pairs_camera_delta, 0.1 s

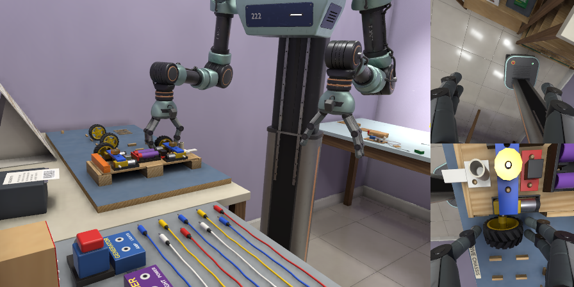R -173 -1 1140, -4 96 27, -83 12 -55, 71, tips 0 -44 145, 12 44 146, -12 44 147. L 307 7 890, -4 96 26, -80 -19 56, 126, tips 0 75 145, 12 -74 147, -12 -74 147. Base. Camera 379, 4 -96 -27

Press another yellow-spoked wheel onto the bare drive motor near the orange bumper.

R: position x=+1 y=-15 z=-4 grip=+2 thumb thumb_x=+0 thumb_y=-2 thumb_z=+0 index index_x=+0 index_y=+0 index_z=+0 middle middle_x=+0 middle_y=+0 middle_z=+0 | L: position x=+0 y=+0 z=+0
